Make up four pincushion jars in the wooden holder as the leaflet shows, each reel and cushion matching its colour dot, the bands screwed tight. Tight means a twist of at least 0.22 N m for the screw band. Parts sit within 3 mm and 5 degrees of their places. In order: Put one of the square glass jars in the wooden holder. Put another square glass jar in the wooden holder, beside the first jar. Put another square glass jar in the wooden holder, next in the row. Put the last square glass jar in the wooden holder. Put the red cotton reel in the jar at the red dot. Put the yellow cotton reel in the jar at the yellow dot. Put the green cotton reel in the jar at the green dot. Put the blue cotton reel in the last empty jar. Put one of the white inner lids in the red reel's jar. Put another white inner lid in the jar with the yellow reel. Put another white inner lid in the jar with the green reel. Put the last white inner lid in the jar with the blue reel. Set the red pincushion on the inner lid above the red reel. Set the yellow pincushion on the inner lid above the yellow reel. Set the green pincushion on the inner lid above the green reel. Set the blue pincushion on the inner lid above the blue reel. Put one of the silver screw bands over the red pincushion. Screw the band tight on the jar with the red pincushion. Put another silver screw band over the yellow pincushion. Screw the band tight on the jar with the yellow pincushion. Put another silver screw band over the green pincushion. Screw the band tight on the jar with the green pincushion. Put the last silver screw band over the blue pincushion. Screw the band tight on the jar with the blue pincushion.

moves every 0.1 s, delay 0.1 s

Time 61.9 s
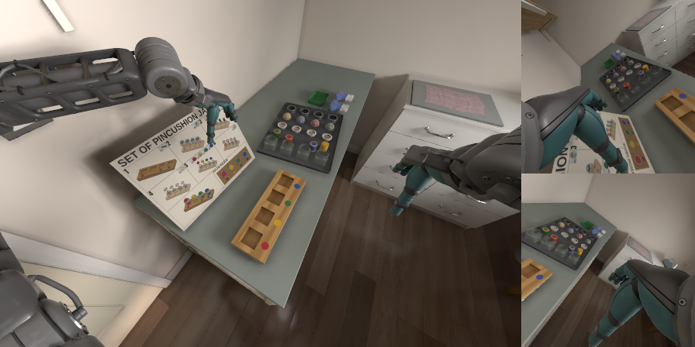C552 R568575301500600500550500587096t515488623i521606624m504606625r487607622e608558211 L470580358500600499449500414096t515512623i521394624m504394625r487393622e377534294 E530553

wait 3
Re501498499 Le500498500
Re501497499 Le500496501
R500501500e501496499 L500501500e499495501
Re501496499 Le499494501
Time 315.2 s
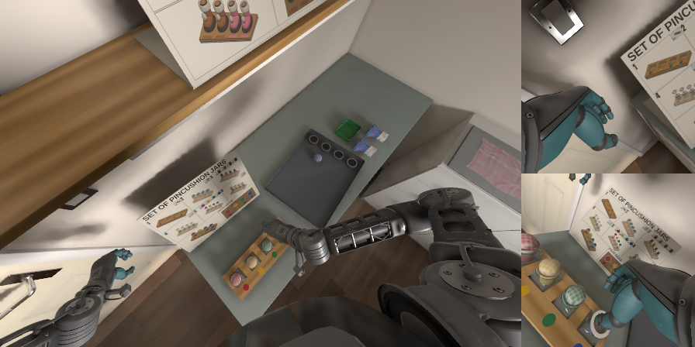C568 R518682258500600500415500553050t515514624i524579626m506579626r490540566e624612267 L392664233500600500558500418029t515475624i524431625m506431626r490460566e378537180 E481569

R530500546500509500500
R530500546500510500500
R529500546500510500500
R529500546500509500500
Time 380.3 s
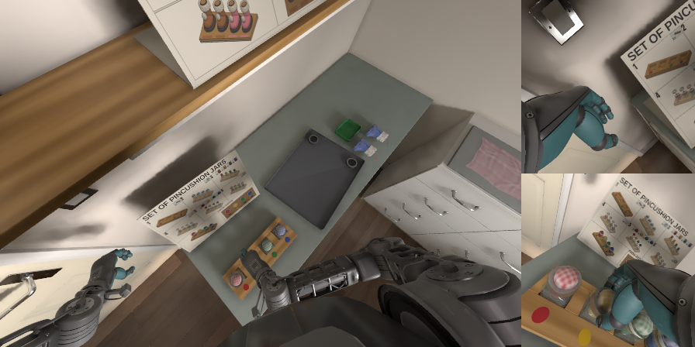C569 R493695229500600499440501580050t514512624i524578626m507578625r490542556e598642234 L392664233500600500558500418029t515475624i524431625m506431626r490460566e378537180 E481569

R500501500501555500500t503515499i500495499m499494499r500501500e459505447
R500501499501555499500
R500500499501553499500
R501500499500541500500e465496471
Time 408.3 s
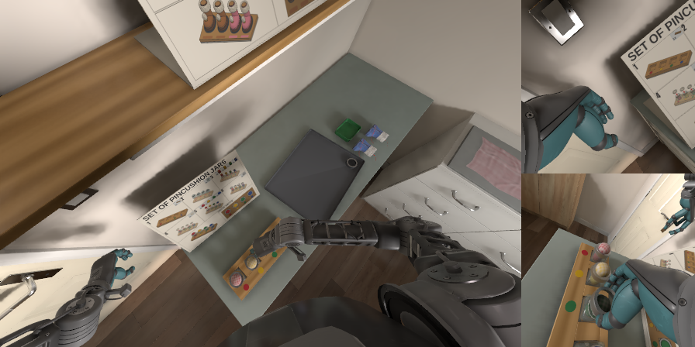C569 R508689243510599505409511460050t515514624i523579625m506578625r490543556e614630251 L392664233500600500558500418029t515475624i524431625m506431626r490460566e378537180 E481569

R499505500502500496500
R499505500502500498500
R500505500501500499500
R500504500
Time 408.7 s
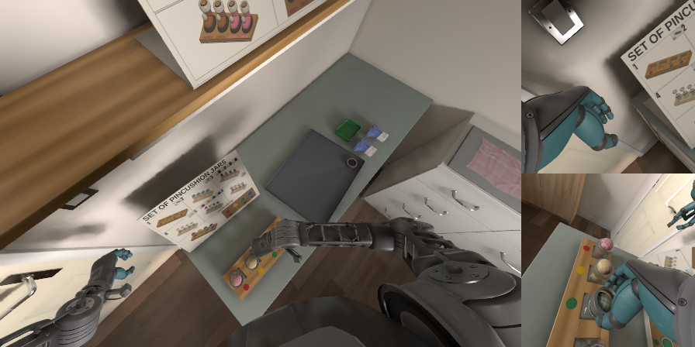C568 R508691244514599509410517460050t515514624i523579625m506578625r490543556e611632250 L392664233500600500558500418029t515475624i524431625m506431626r490460566e378537180 E481569

R501503501
R502502501
R503502500499500501500
R502502501499500503500
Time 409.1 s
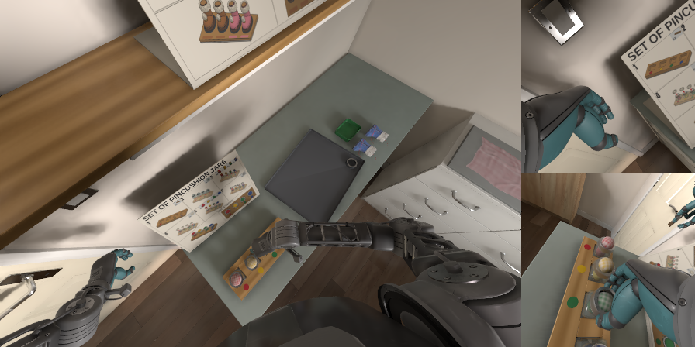C569 R508692244514599508410516460050t515514624i523579625m506578625r490543556e611632250 L392664233500600500558500418029t515475624i524431625m506431626r490460566e378537180 E481569

R502503501498500504500
R502502501497500506500
R503502501497500507500
R503501501497500507500
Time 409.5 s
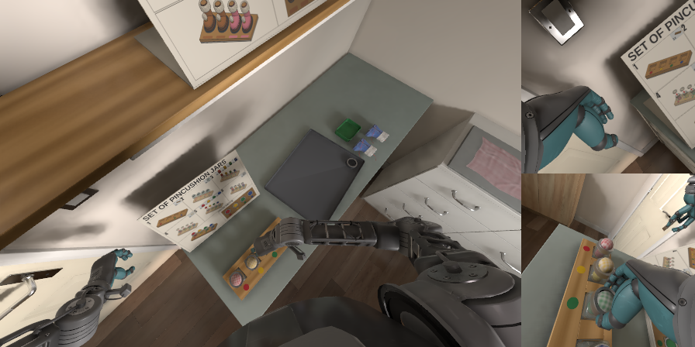C569 R509693244507600505409508460050t515514624i524579625m506578625r490543556e614630250 L392664233500600500558500418029t515475624i524431625m506431626r490460566e378537180 E481569

R502501501497500507500
R501500501498500505500t500508499i499496500m501496499
Rt500501500i500500501m500499500
Rt500498500i500502500m500502500
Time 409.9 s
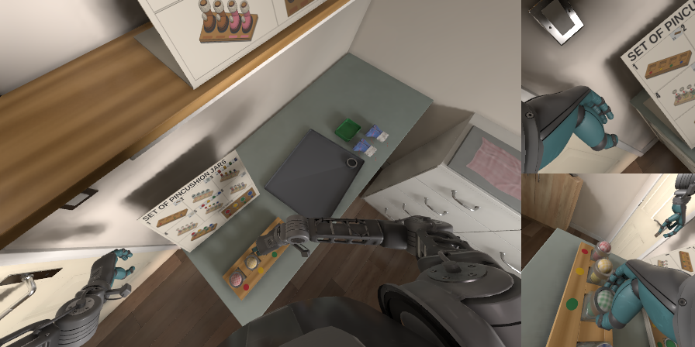C569 R509694244499600501409499460051t515513624i523579625m506579625r490543556e618627250 L392664233500600500558500418029t515475624i524431625m506431626r490460566e378537180 E481569

Rt500496500i500504500m499504500
Rt500494500i500507499m500507500r500499502
Rr500499505
Rt500498500i500503500r500498506
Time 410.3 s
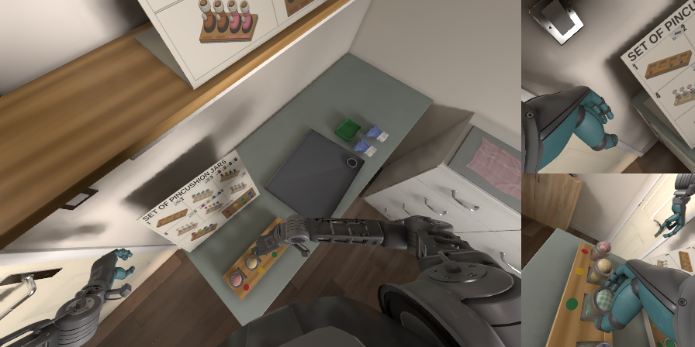C568 R509694244499600501409499460062t515508624i524585625m506585625r490542557e618627250 L392664233500600500558500418029t515475624i524431625m506431626r490460566e378537180 E481569

Rr500499506
Rr500499505
hold
R499501500
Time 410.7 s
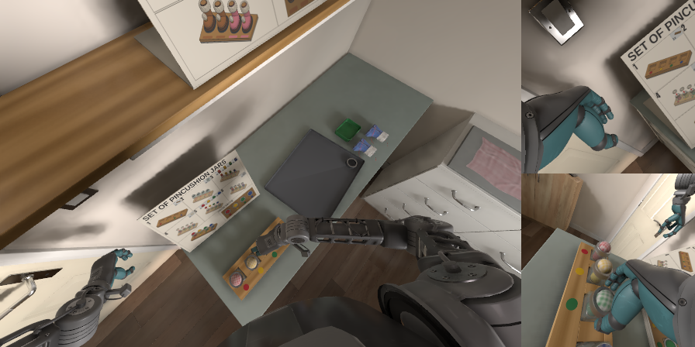C569 R509694244499600501409499460064t515507624i524587625m506586625r490540565e618627250 L392664233500600500558500418029t515475624i524431625m506431626r490460566e378537180 E481569

R499502499499500499500
hold
R500501500
R500501500
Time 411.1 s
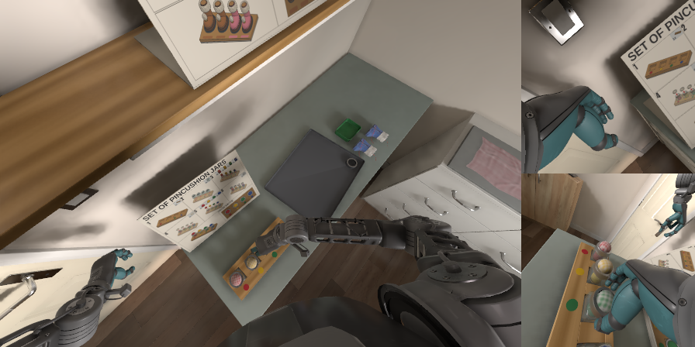C569 R509694244499600501409500459064t515507624i524587625m506586625r490540566e618628250 L392664233500600500558500418029t515475624i524431625m506431626r490460566e378537180 E481569

hold
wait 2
R500500499t500506500i500495500m500495500
R500501498
Ri500495500m500495500
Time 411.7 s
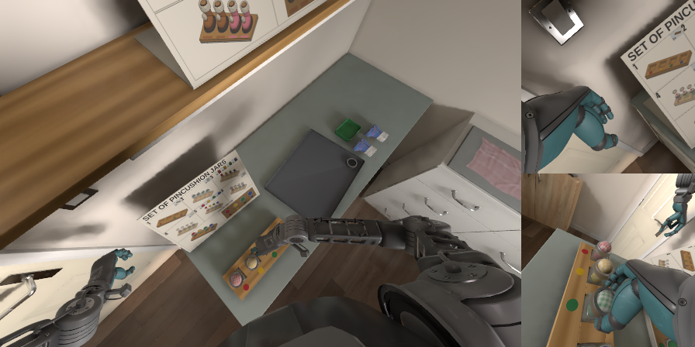C568 R509694244499600501409500460059t515510624i524584625m506584625r490540566e618628250 L392664233500600500558500418029t515475624i524431625m506431626r490460566e378537180 E481569

Rt500499500i500495500m500495500
Ri500495500m500495500
R500500500500502500500i500495500m501500500
R500500500500514500500i500495500m500501500
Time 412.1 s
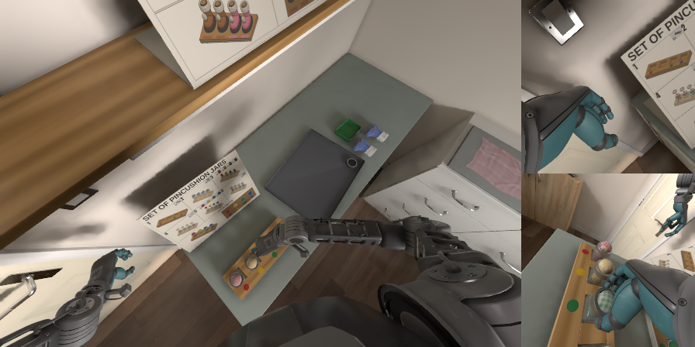C569 R509695243499600501408500460053t514510624i524578625m506579626r490540566e618628250 L392664233500600500558500418029t515475624i524431625m506431626r490460566e378537180 E481569

R500500500500527500500t501505500i500499500m500498499
R499500499500539500500t501511500i500498500m500494499r500500498
R498500500500548500500t501515499i499495499m500493499r500500497e501509421
R497499500500552501500i499494499m500493499
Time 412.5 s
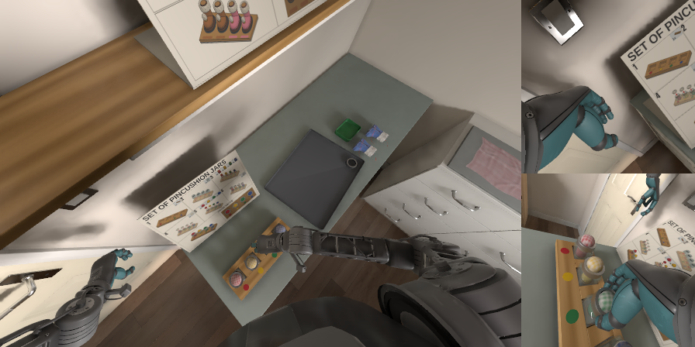C568 R509695243500600500400500504051t515512624i524577626m506578625r490540564e620629237 L392664233500600500558500418029t515475624i524431625m506431626r490460566e378537180 E481569

R498499500501554501500t501514499i499493499m500492499r500500497
R499499501501554500500t502514498r500500497
R500500500501553499500e444483406
R500501500501553499500r500501497e448488440
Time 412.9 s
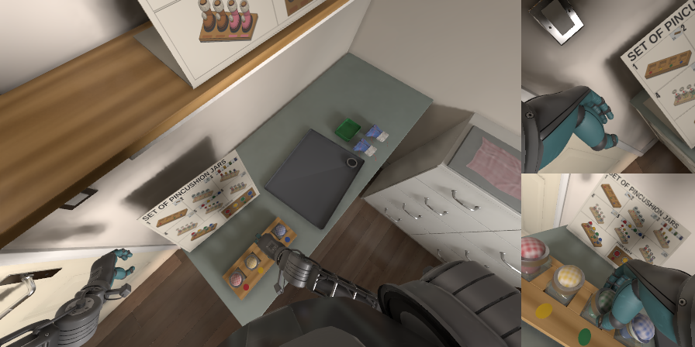C569 R509695244500600499434501575049t514513624i524576625m507578626r490540561e609629194 L392664233500600500558500418029t515475624i524431625m506431626r490460566e378536180 E481569

R500500500501554499500e459500475
R501500500500554500500e465512499
R501501500500555500500t502513499i499493499m499492498r500501498e465519513
R501501499500555499500e462522519
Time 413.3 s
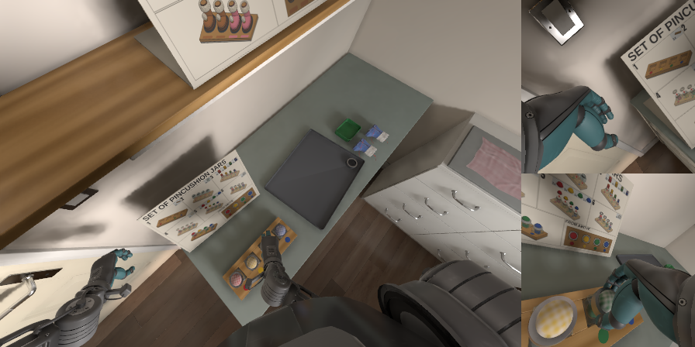C568 R509695244499600499508501600049t515513624i524577625m507578626r490541558e591628179 L392664233500600500558500418029t515475624i524431625m506431626r490460566e378537180 E481569

R501501499500554499500e459519519
R501501498500542499500r500501499e467513515
R501501498499527499500e479508512
R501501498499519500500e487506511
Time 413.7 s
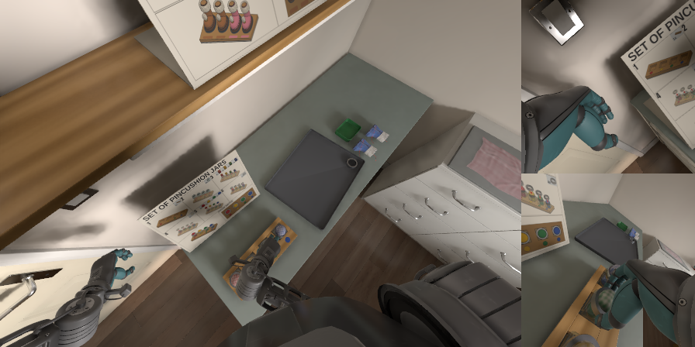C568 R510695244500600501570499571049t516513624i524577625m506578625r490543556e575636187 L392664233500600500558500418029t515475624i524431625m506431626r490460566e378537180 E481569

R501501499499517500500t499512499i499494500m500494499e489506510
R500501499499511500500t499505500i500498500m500497500e494505509
Rt500499500i500501500m500501500e500504509
Rt500497500i500503500m500502500
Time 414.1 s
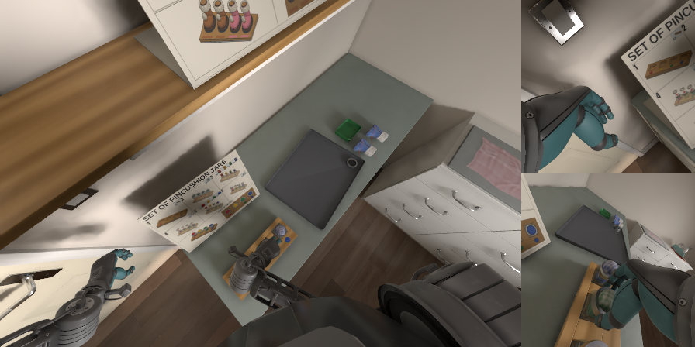C568 R510695244500600500583500555051t516512624i524578626m506578626r490543556e571638191 L392664233500600500558500418029t515475624i524431625m506431626r490460566e378537180 E481569

R500501499500500500500t500495500i500504500m500504500
Rt500493500i500509500m500509500r500498504
Rt500496500m500507500r500499505
Rt499499500i500504500r500499505
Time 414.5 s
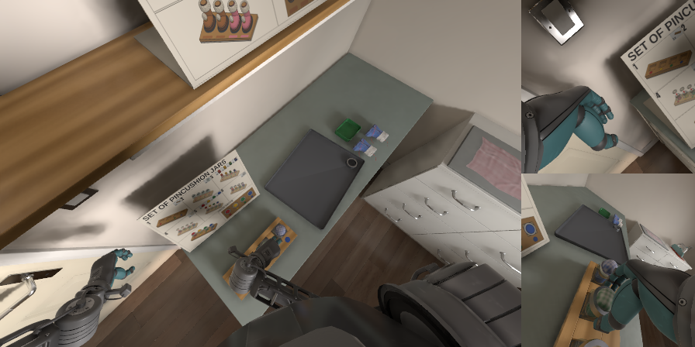C569 R510695243500600500583500555064t516506625i524585626m506585626r490542558e571639193 L392664233500600500558500418029t515475624i524431625m506431626r490460566e378537180 E481569

Rr500499505
Rr500499505e502502504
Rt500501500
Re503504508
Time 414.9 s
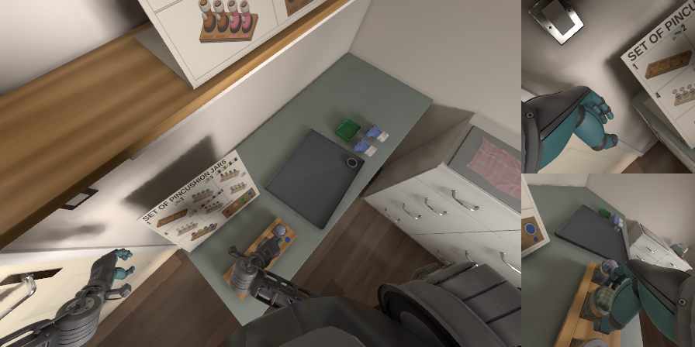C569 R510695243500600500583500555066t515506625i524587626m506587626r490540565e572639193 L392664233500600500558500418029t515475624i524431625m506431626r490460566e378537180 E481569

Re504504510
hold
R500500500500499500500
R500500500500489500500
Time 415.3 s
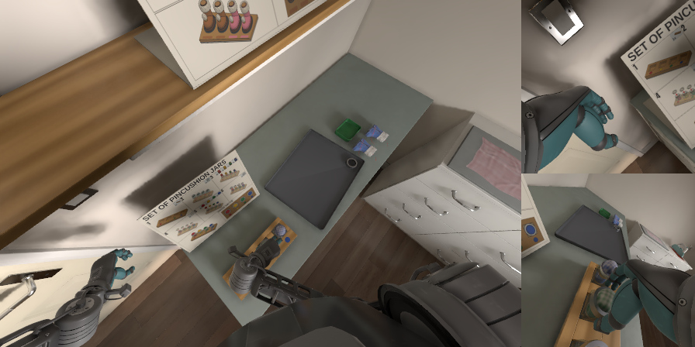C568 R510695243500600500583500556065t515507624i524587626m506587626r490540566e573640196 L392664233500600500558500418029t515475624i524431625m506431626r490460566e378537180 E481569

R499500501500475500500
R500500501500462499500e538504523
R499500500500453500500
R499500500500448500500
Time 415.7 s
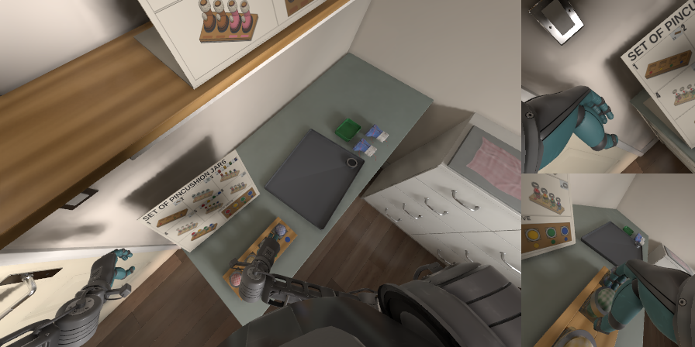C569 R509695244500600500552500585065t515507624i524587626m506587626r490540566e582642201 L392664233500600500558500418029t515475624i524431625m506431626r490460566e378537180 E481569

R499500500500446500500e551494544
R499500500500446500500
R499499500499446500500
R500499499499445500500e539480557
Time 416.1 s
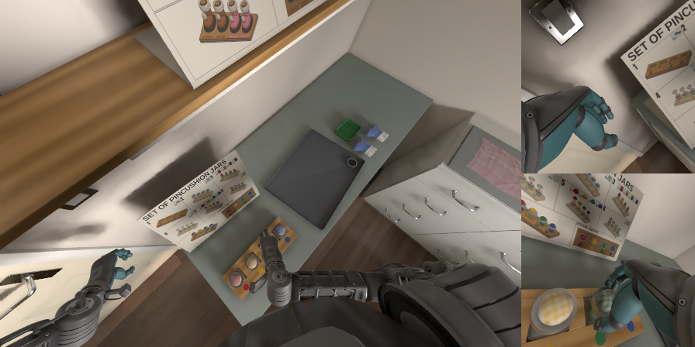C568 R509695243501600501474500597065t515507624i524587626m506587626r490540566e604639219 L392664233500600500558500418029t515475624i524431625m506431626r490460566e378537180 E481569

R500500500499445500500
R500500501499446500500e523473562
R500499500499446501500
R500499502499449501500
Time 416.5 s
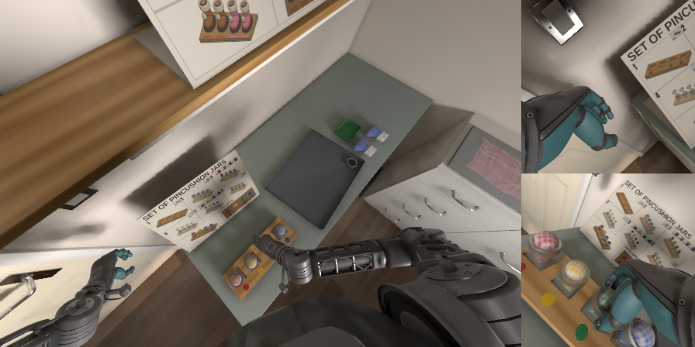C569 R508695243501600501411501547065t515507624i524587626m506587626r490540566e618630244 L392664233500600500558500418029t515475624i524431625m506431626r490460566e378537180 E481569

R500499502498453501500
R499499501498460500500
R500500502499471500500e485482542
R499500500499479500500t500505500i500496500m500495500
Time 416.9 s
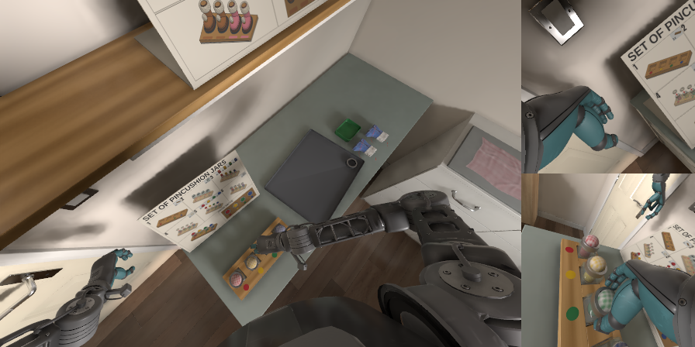C568 R509695243500600501401500483065t515507624i524587626m506587626r490540566e616619267 L392664233500600500558500418029t515475624i524431625m506431626r490460566e377537180 E481569

R499500500499482500500
R499500501499486500500i500496500m500495500
R500500501499493500500t500504500i500496500m500494500
Rt500504500i500495500m500494500
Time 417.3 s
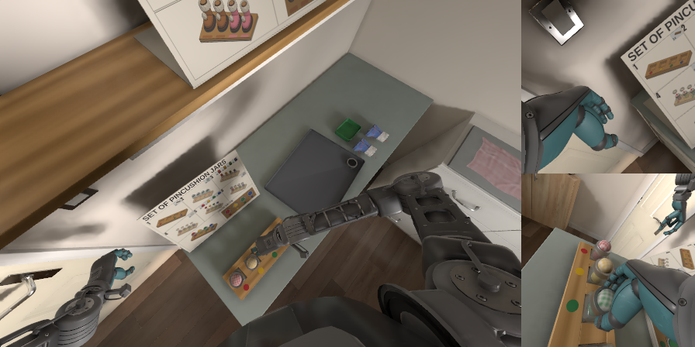C568 R509695243500600500408500460056t515511625i524583626m506582626r490540566e611614278 L392664233500600500558500418029t515475624i524431625m506431626r490460566e378536180 E481569

Rt500504500i500495500m500498500
Rt500499500i500498500m500500499
Rt500505500m500497499
Rt501510499i499496499m500494498r500500498
Rt501514498i499494499m500492498r500500497
hold
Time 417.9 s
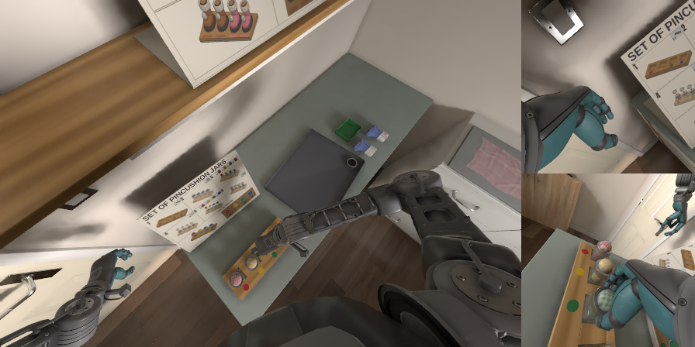C569 R509695243500600500408500460051t515513625i524579626m506579625r490540565e610613279 L392664233500600500558500418029t515475624i524431625m506431626r490460566e378536180 E481569

R500500500500506500500t501514498i499493499m500492499r500500497
R500500500500519500500r500500497
R500500499500531500500
R500500499500539500500r500501497
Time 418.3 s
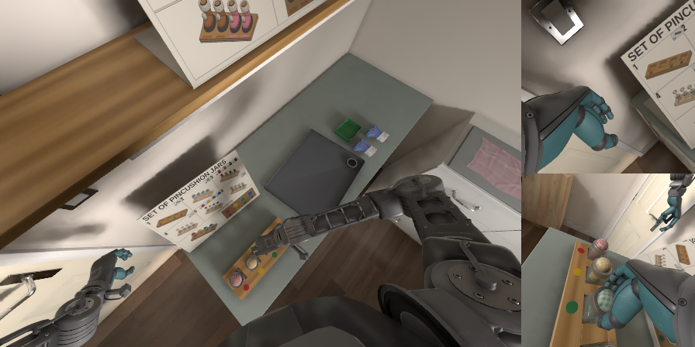C568 R509695243500600500404500472050t515513624i524579625m506578625r490541561e613616275 L392664233500600500558500418029t515475624i524431625m506431626r490460566e378536180 E481569

R499500499501544500500
R499500499501549500500e506526440
R499500499501553500500r500501498
R499500500501555500500e486527437
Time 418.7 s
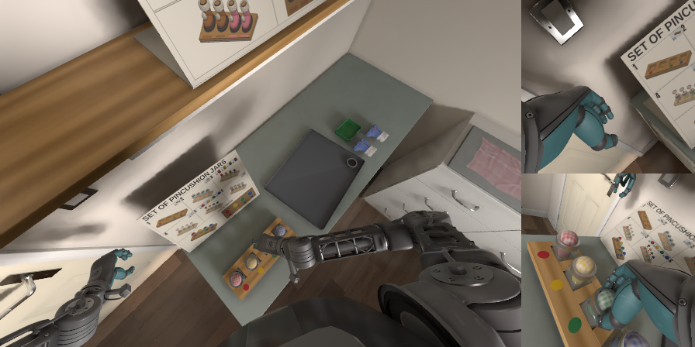C568 R508695244500600500406501535050t514513624i524579625m506578625r490542558e619626251 L392664233500600500558500418029t515475624i524431625m506431626r490460566e378536180 E481569

R500500500501555500500
R500501500501555500500e468522440
R500501499501556500500
R500500499501555500500e453516447
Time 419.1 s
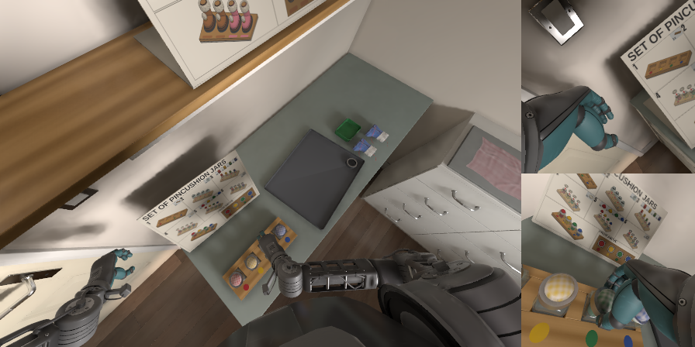C568 R509695244500600499462501592050t514513624i524578625m506578625r490542557e610637225 L392664233500600500558500418029t515475624i524431625m506431626r490460566e378537180 E481569

R500500499501555500500
R501501499500555500500e445506458
R501501498500553500500
R501500498500539499500
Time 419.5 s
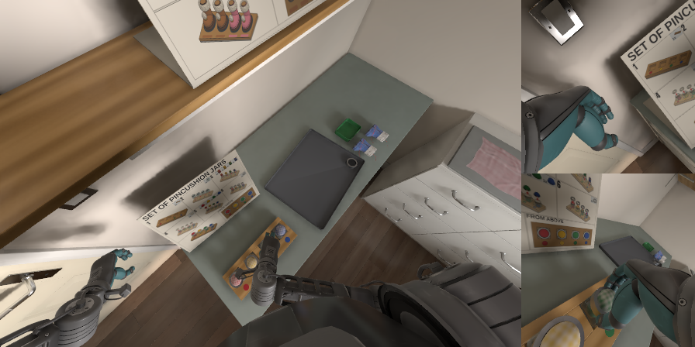C569 R509695244499600500542501591050t514513624i524579625m506578625r490542557e589641205 L392664233500600500558500418029t515475624i524431625m506431626r490460566e378536180 E481569

R500500498500525499500
R500501499500519499500
R500501499500517500500t502510499i499495500m500494499r500501499
R500500499500510500500t500503500i500498500m500498500r500500499
